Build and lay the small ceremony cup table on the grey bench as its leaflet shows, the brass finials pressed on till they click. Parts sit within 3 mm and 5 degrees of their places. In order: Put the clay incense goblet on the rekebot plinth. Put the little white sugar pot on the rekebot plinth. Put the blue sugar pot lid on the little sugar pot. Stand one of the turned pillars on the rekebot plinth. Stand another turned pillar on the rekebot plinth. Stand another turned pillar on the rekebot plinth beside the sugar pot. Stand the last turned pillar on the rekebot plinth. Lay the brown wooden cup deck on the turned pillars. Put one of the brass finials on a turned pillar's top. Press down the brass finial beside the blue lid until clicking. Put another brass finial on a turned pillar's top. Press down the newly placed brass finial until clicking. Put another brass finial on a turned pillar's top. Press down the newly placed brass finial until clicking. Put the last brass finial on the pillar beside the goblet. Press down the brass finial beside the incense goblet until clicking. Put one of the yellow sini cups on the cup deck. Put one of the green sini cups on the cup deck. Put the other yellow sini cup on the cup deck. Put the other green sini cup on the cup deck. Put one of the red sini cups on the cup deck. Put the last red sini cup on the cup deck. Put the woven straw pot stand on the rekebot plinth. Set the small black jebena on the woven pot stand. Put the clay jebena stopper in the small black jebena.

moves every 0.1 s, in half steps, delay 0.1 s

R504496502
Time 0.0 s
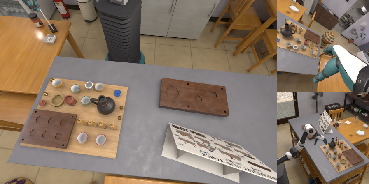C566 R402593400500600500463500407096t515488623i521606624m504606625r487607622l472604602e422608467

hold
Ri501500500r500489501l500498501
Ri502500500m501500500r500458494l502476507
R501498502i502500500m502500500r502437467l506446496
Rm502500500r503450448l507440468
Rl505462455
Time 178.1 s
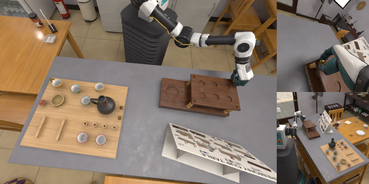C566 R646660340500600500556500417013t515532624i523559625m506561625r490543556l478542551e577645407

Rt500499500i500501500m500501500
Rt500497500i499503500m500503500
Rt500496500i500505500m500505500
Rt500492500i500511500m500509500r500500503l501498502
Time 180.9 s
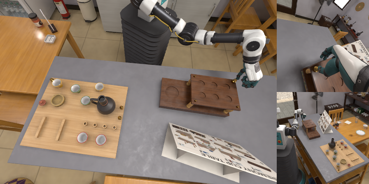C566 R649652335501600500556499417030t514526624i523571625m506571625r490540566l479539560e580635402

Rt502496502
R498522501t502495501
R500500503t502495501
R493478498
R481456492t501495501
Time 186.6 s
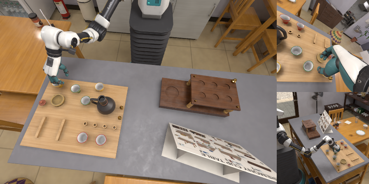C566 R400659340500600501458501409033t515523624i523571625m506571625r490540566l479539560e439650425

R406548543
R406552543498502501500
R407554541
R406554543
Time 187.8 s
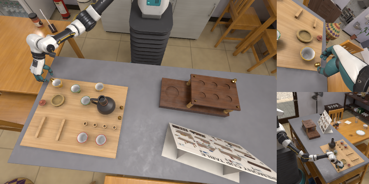C566 R363684356500600500457500410033t515523624i523571625m506571625r490540566l479539560e425646439

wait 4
R503494503
hold
hold
R501510504
R497524505
R499538506
R500538503
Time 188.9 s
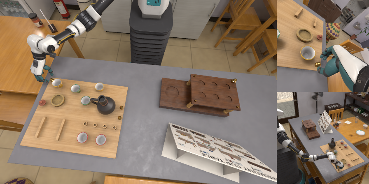C566 R363688356500600500457500410033t515523624i523571625m506571625r490540566l479539560e425646438

R503534503
R503522503
R503510503
hold
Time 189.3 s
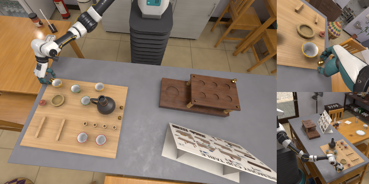C566 R362694356500600500457500410033t515523624i523571625m506571625r490540566l479539560e426647437

hold
hold
Rt500504500i500495500m500496500
hold
Rt500504500i500495500m500496500
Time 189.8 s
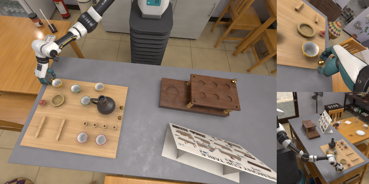C566 R362694356500600500457500410027t515525624i524567625m506568625r490540566l479539560e427647437

Rt500503500i500495500m500496500
Rt500503500i500495500m500496500
Rt500503500i500495500m500496500
Rt500504500i500495500m500496500
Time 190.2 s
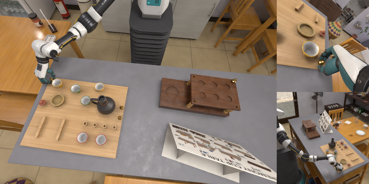C566 R362694356500600500457500410019t515529624i524561626m506563625r490540566l479539560e427647437

Ri500494500m500496500
Rt500499500i500500499m500496500
Rt500502500i500497499m501500500
Rt501511497i499494498m500497498r500500499l500500499
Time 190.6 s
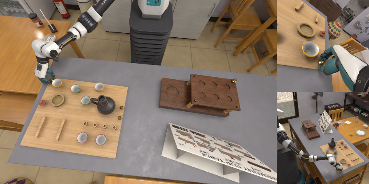C566 R362694356500600500457500410017t515528625i524560625m506560625r490540566l479539560e427647437

Rt501519494i498491497m500494497r500500497l501500497
Rt501517495
Ri498491497r500500497l501501497
R505484503t502515496r500500497l501500497
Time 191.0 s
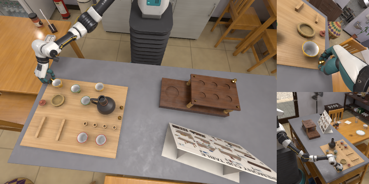C566 R362694356500600500457500410013t515531624i524559625m506560625r490540563l479539557e426647437

R505464503l500500498
R511436504500498500500r500500497l500500498
R525414506500494500500
R546408509500488500500r500501497l500501498
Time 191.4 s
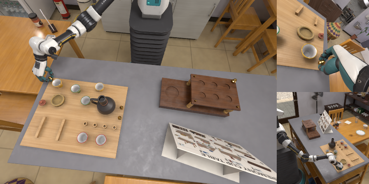C566 R364684356500600500459500409013t515531624i524559626m506560625r490540560l479540554e424646440

R570416510500480500500t502516495m499493497l500501498
R588432514499474498500t503518494i498490496m499492496r500501498
R602446515499470498500t503520493i498489496m500491496r500501498l500501498
R606456517502470499500t502521493m500490496
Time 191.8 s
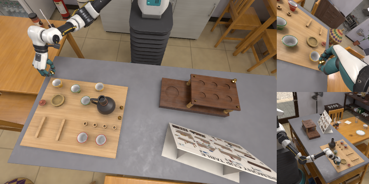C566 R379671358499600499473499404013t516532624i524558625m506560625r490541557l478541552e419646451

R609458515502468499500r499501499l500501499
R609460515502468499500r499501499
R609460515500468497500
R608462516500468497500
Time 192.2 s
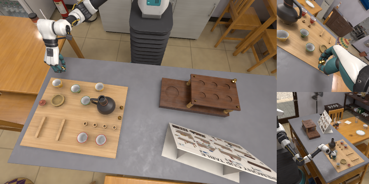C566 R400664361499600500494500400012t516532624i524558625m506560625r490542556l478542551e415643459

R607462514499468498500
R608462513499468498500
R608462513500468497500
R608462513502468499500
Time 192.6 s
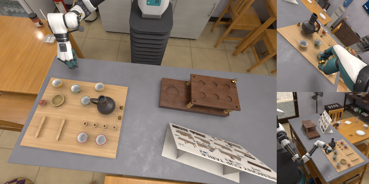C566 R420657364500600500515500401012t516532624i524558625m506560625r490542556l478542551e415642460

R604464511502470499500
R590468510500474500500t501517494i498491497m500491496r500501500
R569474509500480500500t502519493i498490496m500490495
R543482506500486500500t502520493i497489496
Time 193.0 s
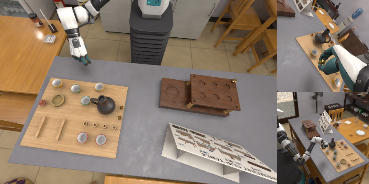C566 R438652366499600500532500405012t516532624i524558625m506560625r490543556l478542551e419648454

Rt501514496i498492498m500493497
hold
hold
R503496500i498492497
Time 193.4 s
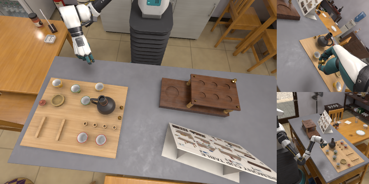C566 R440651366500600500535500406013t516531624i524558626m506560625r490543556l478542551e421649452

B500501500
B501509508
B503523522
B504538538
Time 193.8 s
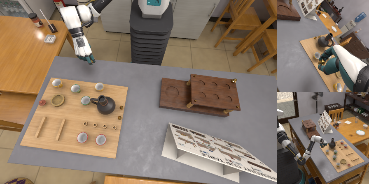C566 R445651364500600500537500407013t515531624i524558626m506560625r490543556l478542551e426649448

B505550550
B506557555
B506556554
B505549548
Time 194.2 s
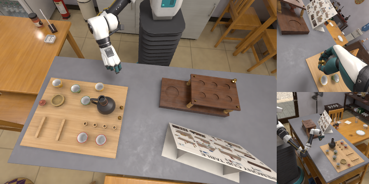C566 R489651348499600500551500414013t516531624i524558626m506560625r490543556l478542551e454650429

B504536537
Rt501516495 B502521522
Rt501515495 B502510511
R491500502 B505514515
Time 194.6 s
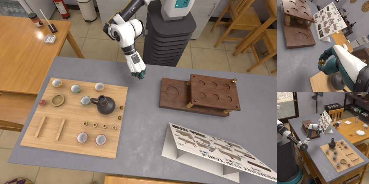C566 R508651343499600500557500418013t515531624i524558626m506560625r490543556l478542551e466648422

B511527529
B515542544
Rt501516495 B518551553
B519555556
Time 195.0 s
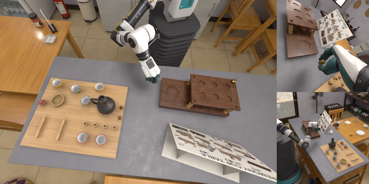C566 R539651335500600500566500425013t515531624i524558626m506560625r490543556l478542551e492650407

Rt501515495 B519552553
B515543544
B510529531
B505513515
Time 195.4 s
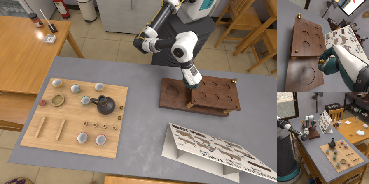C566 R579651329499600500576501435013t515531624i524558626m506560625r490543556l478542551e517648396

hold
hold
hold
hold
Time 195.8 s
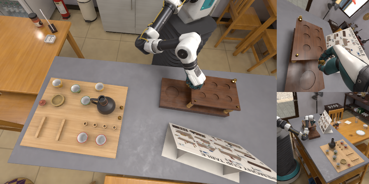C566 R576651328500600500576500435013t515531624i524558626m506560625r490543556l478542551e519648395

R514494504500500500500
hold
hold
hold
